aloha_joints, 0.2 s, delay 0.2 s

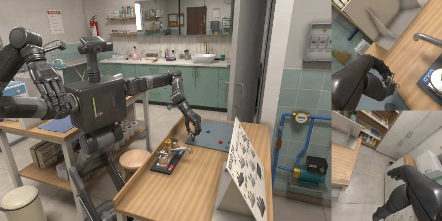R joints 139 65 -84 100 -82 106 -144, 368 -342 465, 0 0 -100, 100 0 0, 96, tips 15 -12 123, 21 106 124, 4 106 125, -13 107 122, -28 104 102. L joints 97 80 -105 128 50 -59 62, 421 323 99, 6 1 -100, -100 -3 -6, 23, tips 15 -25 124, 23 -64 125, 7 -63 125, -10 -41 57, -21 -41 53. Torso joints 328. Base. Camera 1116 -592 703, -65 66 -37, 72 69 -4
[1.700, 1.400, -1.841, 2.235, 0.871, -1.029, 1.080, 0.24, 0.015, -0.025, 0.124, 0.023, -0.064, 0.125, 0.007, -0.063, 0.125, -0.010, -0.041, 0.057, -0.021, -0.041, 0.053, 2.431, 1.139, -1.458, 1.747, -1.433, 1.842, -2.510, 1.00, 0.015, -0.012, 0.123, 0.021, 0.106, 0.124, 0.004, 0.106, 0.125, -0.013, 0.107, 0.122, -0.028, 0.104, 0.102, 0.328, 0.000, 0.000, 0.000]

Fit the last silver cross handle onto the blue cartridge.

[1.825, 1.327, -1.845, 2.377, 1.037, -1.021, 0.927, 0.09, 0.016, -0.041, 0.120, 0.023, -0.057, 0.123, 0.006, -0.055, 0.122, -0.010, -0.042, 0.056, -0.021, -0.041, 0.051, 2.430, 1.140, -1.458, 1.748, -1.434, 1.841, -2.510, 1.00, 0.015, -0.012, 0.123, 0.021, 0.106, 0.124, 0.004, 0.106, 0.125, -0.013, 0.107, 0.122, -0.028, 0.104, 0.102, 0.328, 0.000, 0.000, 0.000]
